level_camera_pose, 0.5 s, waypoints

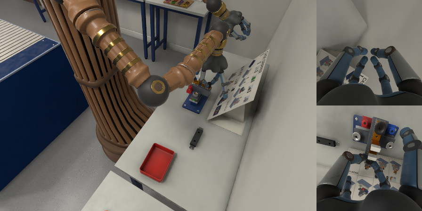R 276 687 708, 6 99 -10, 88 0 47, 18, tips 0 -20 179, 116 0 177, 4 18 178, -116 0 177. L 531 607 1054, 79 60 -8, 32 -29 90, 19, tips 0 19 179, 20 0 179, 0 -19 179, -19 0 179. Base. Camera 845, 0 78 63, 100 0 0
R569672427506599490588500547018t500500500i500500500m500500500r500500500 L633652514579560492532471590019t500500500i500500500m500500500r500500500 B500500500

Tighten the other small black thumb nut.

R569669428506599490586500551024t500498499m499503500 Lt500501500i500501500
